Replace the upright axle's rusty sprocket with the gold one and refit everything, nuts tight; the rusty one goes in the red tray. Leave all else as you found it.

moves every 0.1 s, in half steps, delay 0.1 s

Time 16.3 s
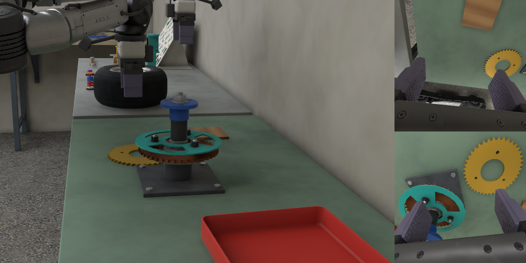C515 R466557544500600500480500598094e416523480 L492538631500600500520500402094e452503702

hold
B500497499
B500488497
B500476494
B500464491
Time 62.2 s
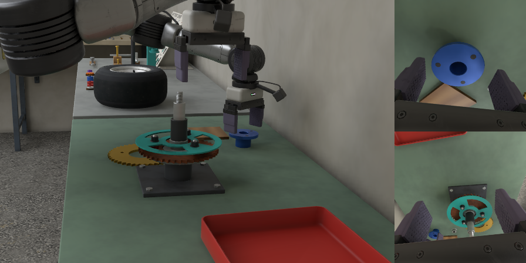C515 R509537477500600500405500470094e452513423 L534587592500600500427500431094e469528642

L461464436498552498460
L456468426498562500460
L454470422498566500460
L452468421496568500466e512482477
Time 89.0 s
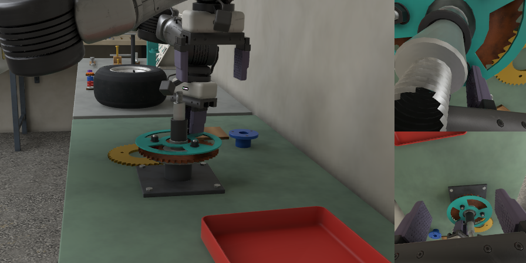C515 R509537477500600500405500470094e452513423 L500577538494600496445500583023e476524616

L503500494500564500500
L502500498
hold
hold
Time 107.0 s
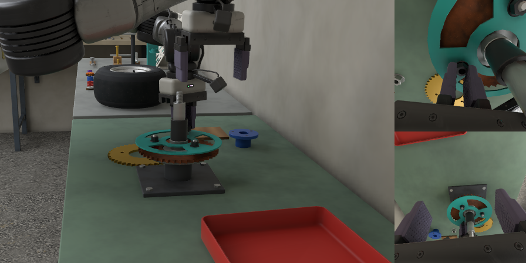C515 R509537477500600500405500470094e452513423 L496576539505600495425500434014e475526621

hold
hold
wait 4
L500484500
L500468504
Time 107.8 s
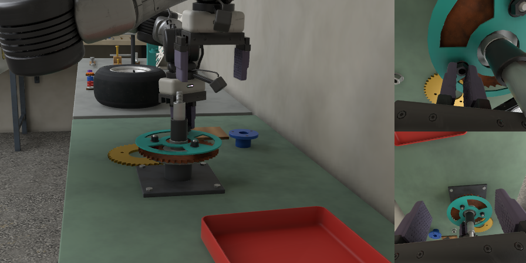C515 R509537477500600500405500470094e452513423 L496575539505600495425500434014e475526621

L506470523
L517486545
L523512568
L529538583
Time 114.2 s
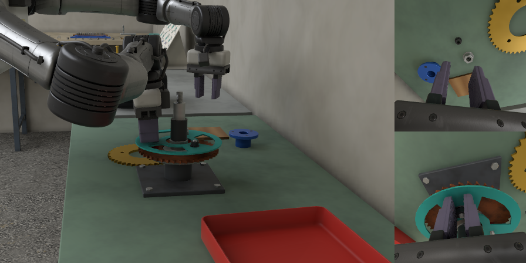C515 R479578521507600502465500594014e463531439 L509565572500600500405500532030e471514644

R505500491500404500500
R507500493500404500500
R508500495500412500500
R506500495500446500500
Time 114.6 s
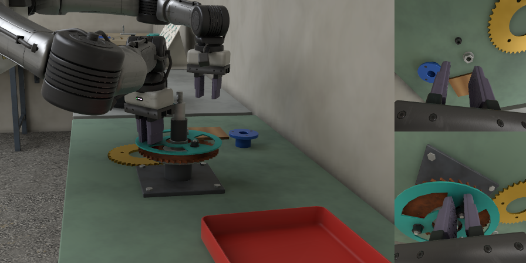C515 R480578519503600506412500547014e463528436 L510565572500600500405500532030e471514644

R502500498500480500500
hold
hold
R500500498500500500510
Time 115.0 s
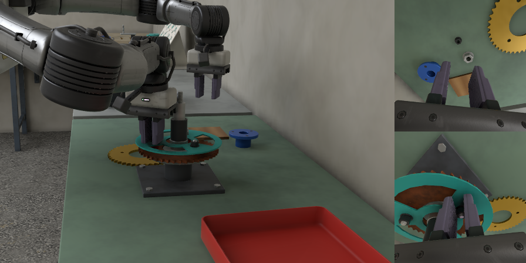C515 R480578519502600507405500532014e463528436 L510565572500600500405500532030e471514644

R500500498500500500509
hold
hold
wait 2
R500500502500508500500
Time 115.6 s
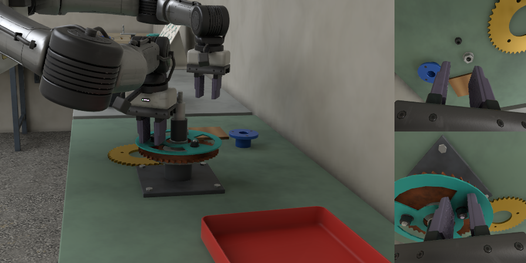C515 R480578519502600507405500532023e463528436 L509565572500600500405500532030e471514644

R496500504500548500500
R492500505500588500500
R491500507500606500500e503516512
R493500509500610500500e508512515
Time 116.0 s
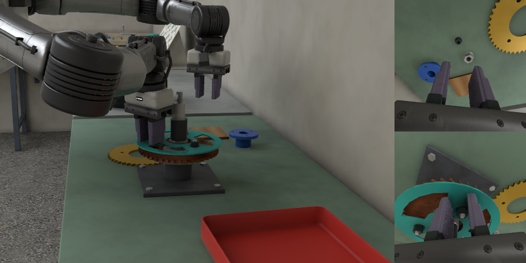C515 R479578520505600504436500577023e463530437 L509565572500600500405500532030e471514644

R495500511500610500500
R497500512500608500500
R499500512500610500500 L500500500
R501500512500610500500
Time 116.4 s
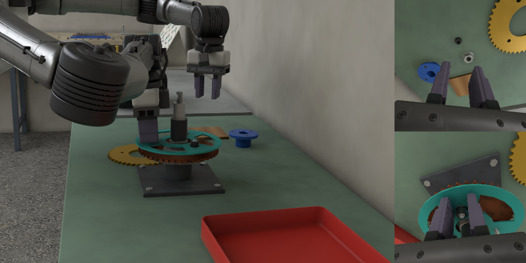C515 R478578522507600499515500599023e465535442 L509565572500600500405500532030e471514644

R505500510500610500500
R507500507500604500484e506516519
R504500504500564500500e503508512
R502500502500522500500
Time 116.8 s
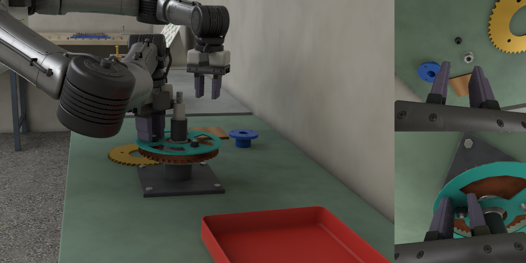C515 R479578524504600494574500567022e466539446 L510565572500600500405500532030e471514644

hold
hold
R500500500
R500500500500492498500
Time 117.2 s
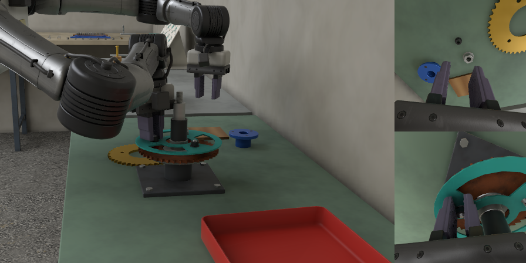C515 R479578524504600494575501566014e466540446 L510565572500600500405500532030e471514644

R498500496500452500500
R495500492500412500500
R495500490500394500500
R497500490500390500500e495470474
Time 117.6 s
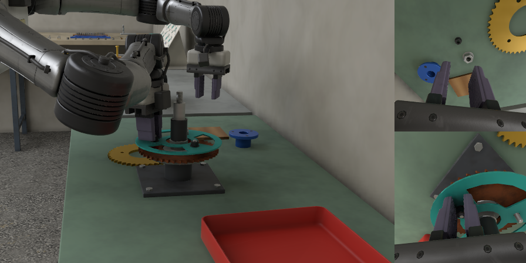C515 R479578523507600498529500596014e465537443 L510565572500600500405500532030e471514644

R499500488500392500500
R501500490500390500500 L500500500
R505500489500390500500
R505500489500390500500
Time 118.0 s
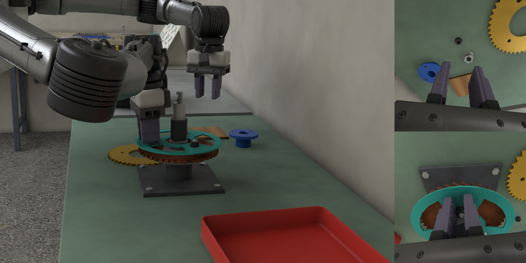C515 R479578520506600504448500586014e463531438 L510565572500600500405500532030e471514644

R507500491500390500500
R509500493500398500510e499480492
R506500495500438500509e502482496
hold
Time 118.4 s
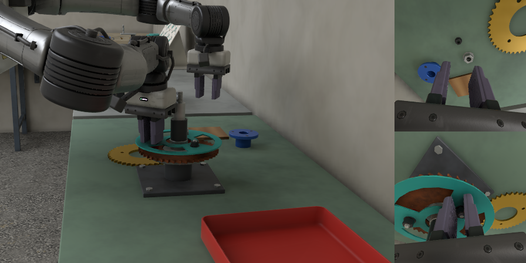C515 R480578519502600507406500533014e463527436 L510565572500600500405500532030e471514644

R500500498500498500500
hold
hold
R500500502500508500500
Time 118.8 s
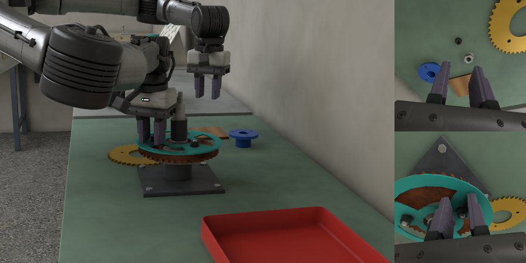C515 R480578519502600507405500532023e463527436 L510565572500600500405500532030e471514644

R496500504500546500500
R492500505498588500500
R491500507500606500500
R493500509500610500500
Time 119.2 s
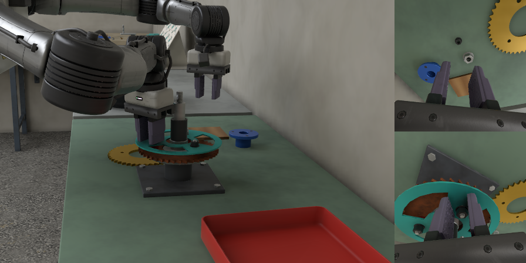C515 R479578520505600505437500577023e463530437 L510565572500600500405500532030e471514644

R495500511500610500500
R497500512500610500500e510518521
R501500510500610500500
R503500510500608500500
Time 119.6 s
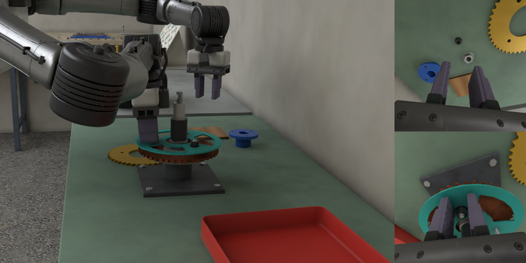C515 R479578522507600499515500599023e465535442 L510565572500600500405500532030e471514644

R503500510500610500500
R505502510500604500484
R505500506500564500500e503510512
hold
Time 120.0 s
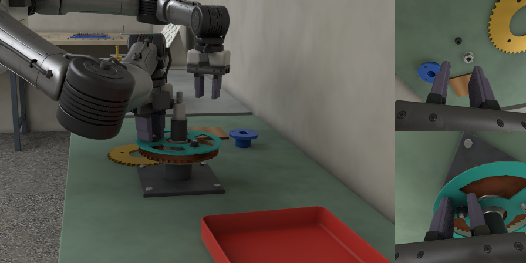C515 R479578524504600495575500567018e466540446 L510565572500600500405500532030e471514644

hold
hold
hold
R500500498500492500500
R498500496500454500500
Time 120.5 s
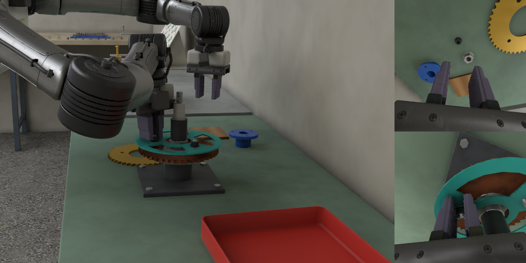C515 R479578524504600495575500567014e466539446 L510565572500600500405500532030e471514644

R495500492500412500500
R497500490500394500500
R499500488500390500500e493472473
R501500488500390500500e493470475
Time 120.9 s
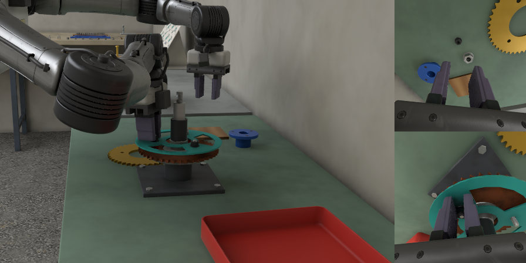C515 R478578522507600498519500598014e464535442 L509565572500600500405500532030e471514644

R503500488500390500500e492476477
R505500489500390500500e494474479
R507500491500390500500
R509500493500390500500
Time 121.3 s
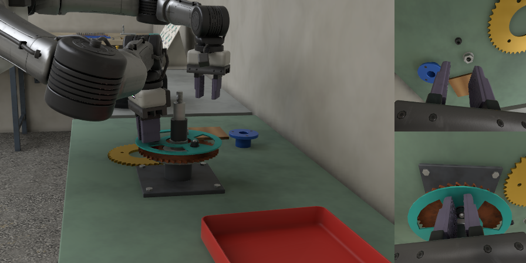C515 R479578520505600504440500580014e463529437 L510565572500600500405500532030e471514644

R510500495500398500500
R508500497500436498500
hold
hold
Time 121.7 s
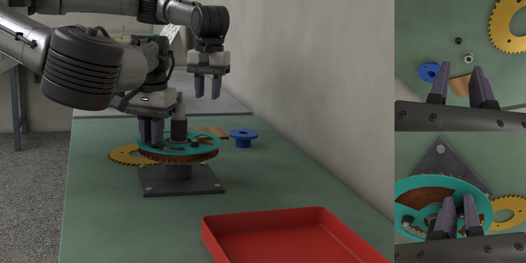C515 R480578519502600506405500532014e463527436 L510565572500600500405500532030e471514644

R500500500500500500500
hold
hold
R500500500500500500510
R500500500500500500509
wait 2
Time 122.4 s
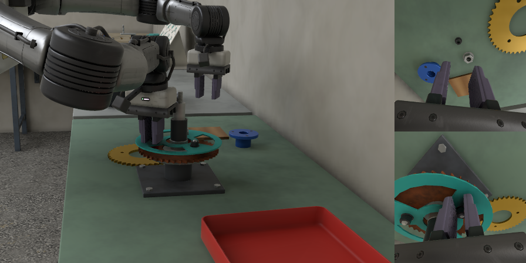C515 R480578519502600506405500532021e463527436 L510565572500600500405500532030e471514644

hold
hold
R500500500500508500500
R496500502500546500500
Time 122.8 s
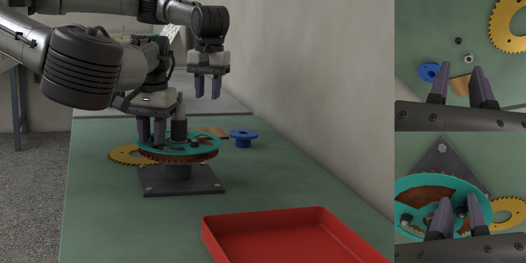C515 R480578519502600506406500534023e463527436 L510565572500600500405500532030e471514644

R492500505500588500500
R491500509500606500500e505514514
R493500509500610500500
R497500510500610500500
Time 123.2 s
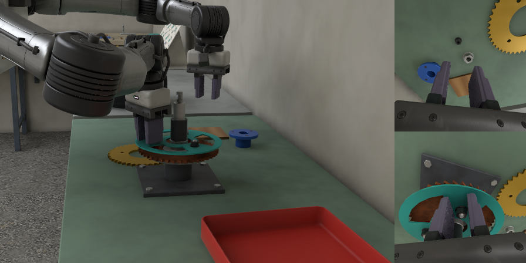C515 R479578520506600503454500589023e463531438 L510565572500600500405500532030e471514644

R497500510500610500500
R499500510500610500500
R501502512500610500500e508520523
R505500512500610500500
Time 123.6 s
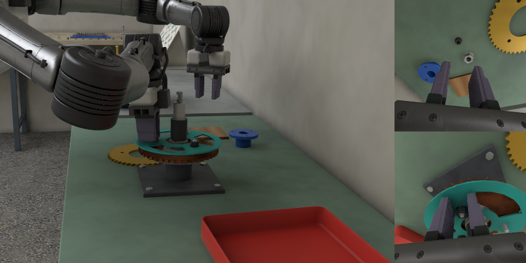C515 R479578523506600497535500594023e465536443 L509565572500600500405500532030e471514644

R507500509500602500484
R502500504500564500500
hold
hold
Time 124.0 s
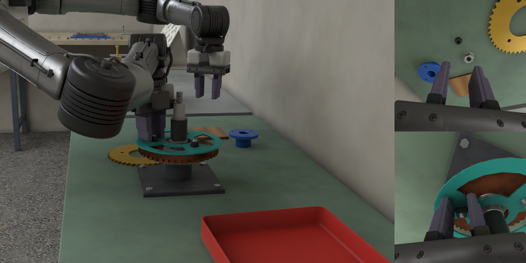C515 R479578524504600494575501566018e466540446 L510565572500600500405500532030e471514644

R502500500
hold
R500500498500492500500
R498500496500454500500
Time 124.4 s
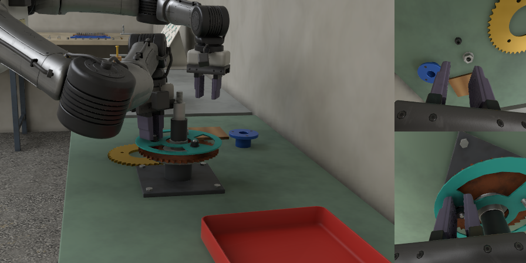C515 R479578524504600495573500568014e466539446 L510565572500600500405500532030e471514644

R495500492500412500500
R497500490500394500500e498470476
R499500488500392500500
R501500488500392500500
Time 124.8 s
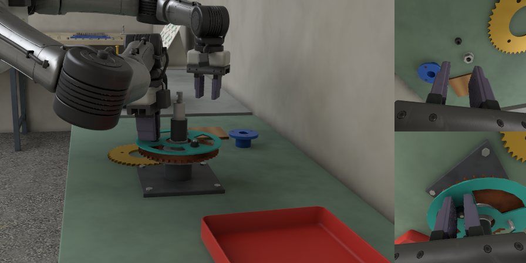C515 R478578522507600499509500600014e465534442 L509565572500600500405500532030e471514644

R503500488500390500500
R505500489500390500500
R507500491500390498500
R509500493500390500500e499474488
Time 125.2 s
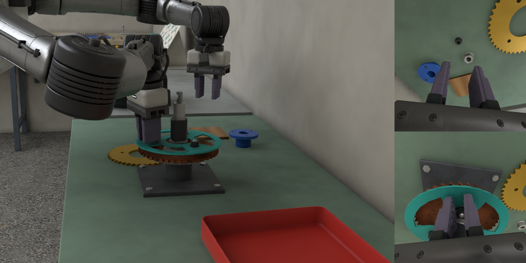C515 R479578520505600505432500573014e463530437 L510565572500600500405500532030e471514644

R510500495500398500510e501474490
R506500497500436500509
hold
hold
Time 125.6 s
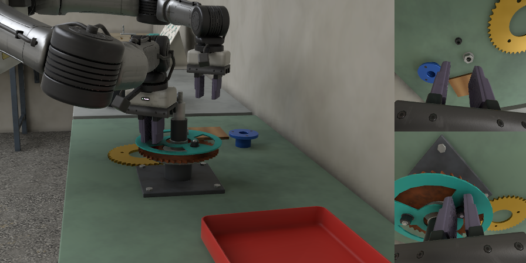C515 R480578519502600507405500532021e463527436 L510565572500600500405500532030e471514644

R500500500
hold
R500500500500508500500
R496500502500546500500
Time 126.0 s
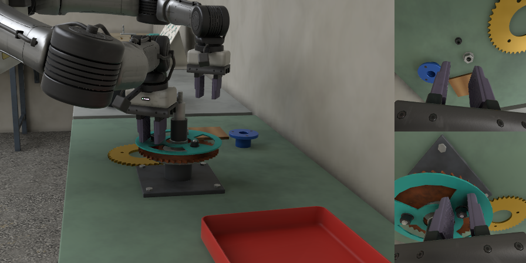C515 R480578519502600506406500534023e463527436 L510565572500600500405500532030e471514644

R492500505500588500500
R491500507500606500500
R493500509500610500500
R497500510500610498500e508518519
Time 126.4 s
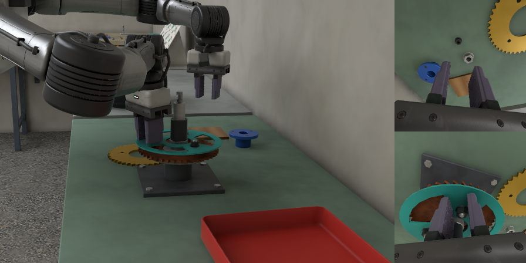C515 R479578520506600503454500589023e463531438 L510565572500600500405500532030e471514644

R497500512500610500500e510516521
R499500512500610500500
R501500510500610500500
R503500510500610500500
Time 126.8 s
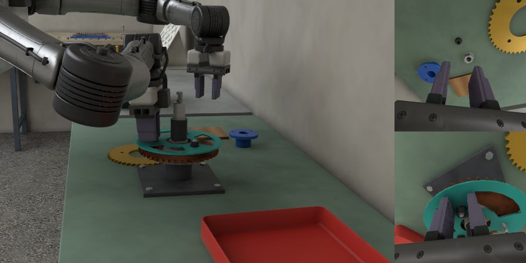C515 R479578523506600497535501594023e465536443 L510565572500600500405500532030e471514644

R505500510500602500484
R505500506500564500500
R502502502500522500500
hold
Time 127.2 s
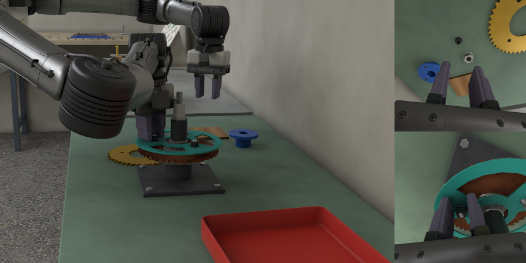C515 R479578524504600494575501566016e466540447 L510565572500600500405500532030e471514644

hold
hold
R500500498502492500500
R498500496502454500500e499484488
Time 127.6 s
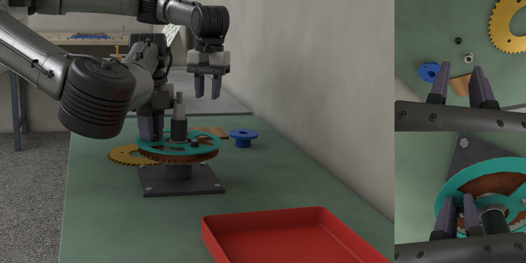C515 R479578524504600495574500568014e466540446 L510565572500600500405500532030e471514644

R495500492500412500500
R497500490500394498500
R499500488500390498500
R501500488500392500500e494472477
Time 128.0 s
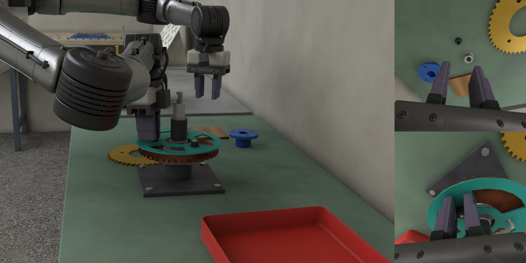C515 R478578522507600499509500600014e464535442 L509565572500600500405500532030e471514644

R503500488500390500500e494470479
R505500489500390500500
R507500491500390500500
R509500493500390498500
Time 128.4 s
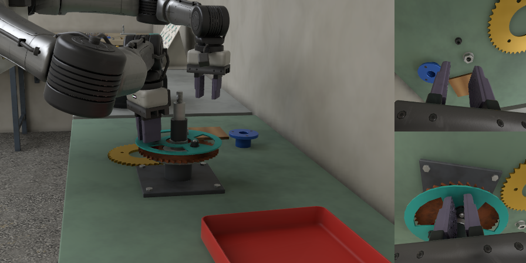C515 R479578520505600505432500573014e463529437 L510565572500600500405500532030e471514644

R510500495500398498500
R506500497500438498500
R502500500500478500500
hold
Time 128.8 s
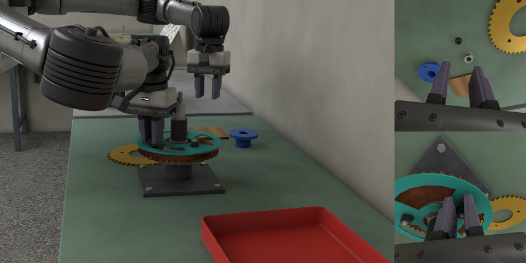C515 R480578519502600507405500532014e463527436 L510565572500600500405500532030e471514644

R500500500
R500500500500500500510
R500500500500500500509
hold
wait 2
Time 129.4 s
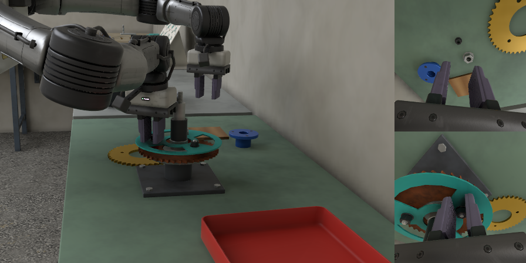C515 R480578519502600507405500532024e463527436 L510565572500600500405500532030e471514644

hold
R500500500500508500500
R496500502500546500500e502500504
R492500505500588500500
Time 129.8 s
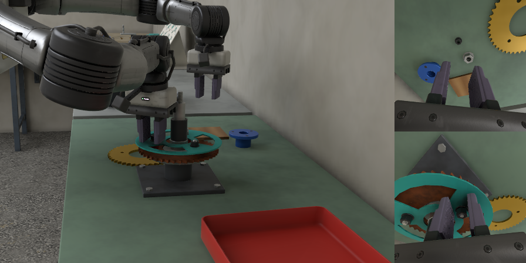C515 R480578519503600507408500539023e463527436 L510565572500600500405500532030e471514644

R493500507500606500500
R493500509500610500500
R495500511500610500500
R497500512500610500500e510518521
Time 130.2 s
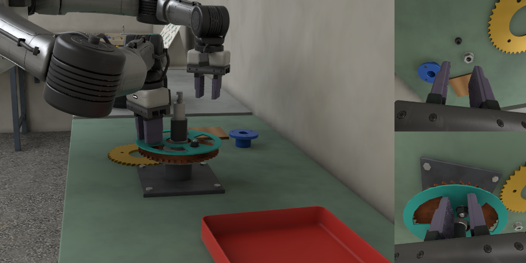C515 R479578521507600503463500593023e464532439 L510565572500600500405500532030e471514644

R499500510500610500500
R501500510500610500500
R503502510500610500500
R507500509500602500484
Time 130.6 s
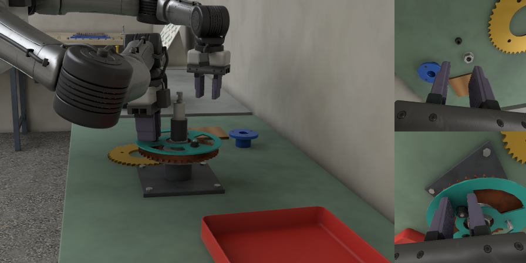C515 R479578523506600497545500589023e465537445 L510565572500600500405500532030e471514644

R505500506500564500500
hold
hold
R500500500500500500500
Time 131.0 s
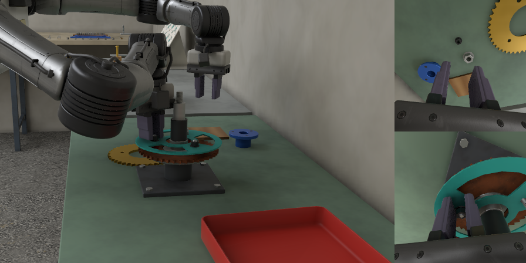C515 R479578524504600494575500566015e466540446 L510565572500600500405500532030e471514644

hold
R500500498500492500500
R498500496500452500500e501482488
R495500492500412500500
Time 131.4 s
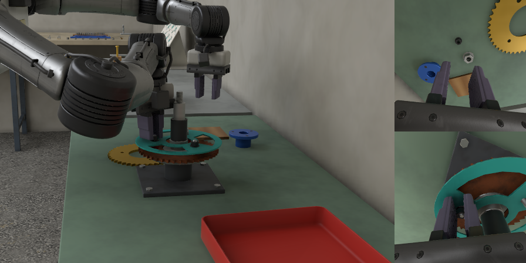C515 R479578524505600495570500571014e466538445 L510565572500600500405500532030e471514644

R497500490500394500500
R499500488500390500500
R501500488500390500500
R503500488500390500500e492474477
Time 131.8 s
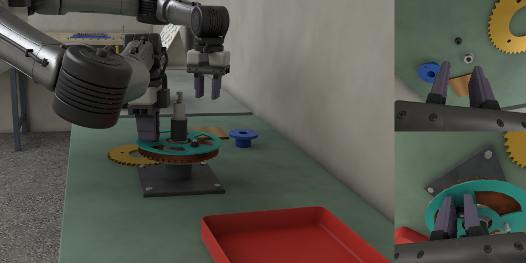C515 R478578522507600500498500600014e464533440 L509565572500600500405500532030e471514644

R505500489500390500500e494472481
R507500491500390500500e494476481
R509500493500390500500e497478486
R510500495500398500510
